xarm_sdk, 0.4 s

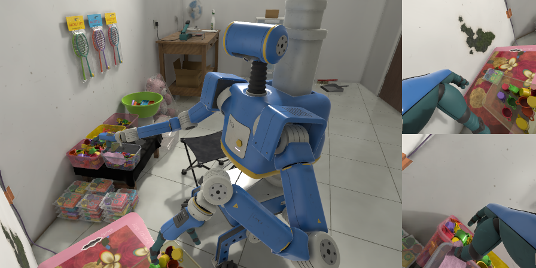R 665 -584 124, 54 -29 -79, 69 -38 61, 38, tips 15 10 124, 15 83 125, 6 43 74. L 484 320 284, 0 0 -100, -100 0 0, 96, tips 15 12 123, 21 -106 124, 4 -106 125. Base. Camera 593 735 867, -34 -81 -48, -92 39 0
right.set_servo_cartesian([665.4, -584.3, 123.7, 142.1, 0.0, 61.4])
right.set_gripper_position(335)
right.move_thumb(14.8, 10.2, 124.1)
right.move_index(15.3, 82.7, 125.2)
right.move_middle(6.2, 43.3, 74.1)
left.set_servo_cartesian([483.8, 320.5, 284.5, 179.9, 0.0, -90.0])
left.set_gripper_position(850)
left.move_thumb(15.1, 11.9, 123.1)
left.move_index(21.2, -105.6, 124.3)
left.move_middle(4.1, -106.2, 125.3)
base.move(0.0, 0.0, 0.0)

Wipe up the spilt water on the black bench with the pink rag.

right.set_servo_cartesian([666.0, -584.9, 126.0, 142.0, 0.0, 61.4])
right.set_gripper_position(319)
right.move_thumb(15.0, 12.5, 124.2)
right.move_index(15.4, 82.8, 125.2)
right.move_middle(6.2, 43.4, 73.7)
left.set_servo_cartesian([483.8, 320.4, 284.4, 179.9, 0.0, -90.0])
